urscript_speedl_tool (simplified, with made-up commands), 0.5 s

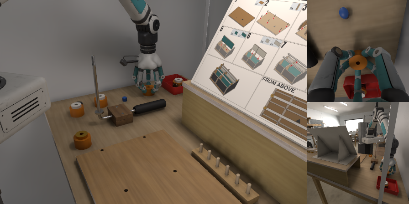R -21 426 965, 0 100 -1, 57 0 82, 40, tips 0 -27 146, 27 -8 146, 17 23 146, -17 23 146, -28 -9 147. Base. Camera 455, 0 45 89, 100 0 0

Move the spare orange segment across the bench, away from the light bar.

speedl(in_tool([0.000, 0.000, 0.000, 0.00, 0.00, 0.00]), a=5)
rq_move(179)
set_thumb([0.000, -0.021, 0.006])
set_index([0.026, -0.007, 0.007])
set_middle([0.016, 0.019, 0.006])
set_ring([-0.015, 0.019, 0.006])
set_little([-0.026, -0.008, 0.007])
set_base([0.000, 0.000, 0.000])
